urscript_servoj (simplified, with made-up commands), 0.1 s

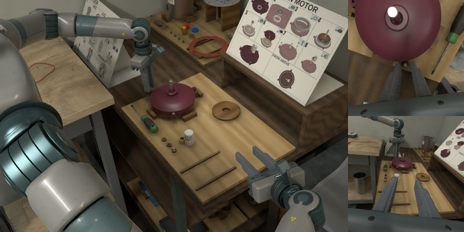R joints 23 57 -32 99 -49 55 -80, 563 -233 252, 20 95 -26, 98 -20 0, 40. L joints 54 54 -69 91 -111 81 -26, 598 404 85, 1 0 -100, -87 -49 0, 22. Torso joints 841. Base. Camera 50 -782 1055, 36 66 -66, 84 -54 -8
right: servoj([0.3954, 0.9977, -0.5574, 1.7255, -0.8481, 0.9634, -1.3923])
right: rq_move(175)
left: servoj([0.9507, 0.9412, -1.2053, 1.5854, -1.9299, 1.4185, -0.4509])
left: rq_move(210)
set_torso([0.841])
set_base([0.000, 0.000, 0.0000])

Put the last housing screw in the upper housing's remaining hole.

left: servoj([0.9658, 0.9238, -1.1982, 1.6769, -1.9382, 1.4770, -0.2955])
set_base([0.000, 0.000, -0.0003])
